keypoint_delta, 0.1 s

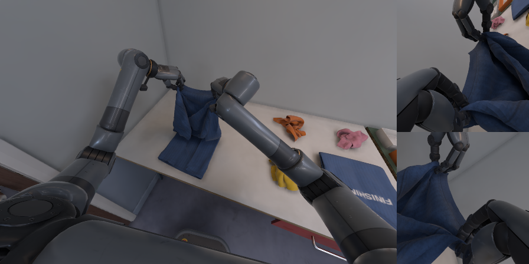R 90 345 491, 15 91 40, -41 -31 86, 0, tips 18 45 120, 25 61 125, 6 61 126, -13 54 121. L -98 344 575, 16 91 38, -94 26 -23, 0, tips 18 -45 121, 25 -60 125, 6 -59 125, -13 -52 121. Base. Head 11 49. Camera 1451, 0 75 66, 100 0 0

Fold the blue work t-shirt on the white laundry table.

R514486531497501494497502494t504527485i498477490m500486494r500500500 L514486529498502496498503496t505473485i498524490m500511494r500500500
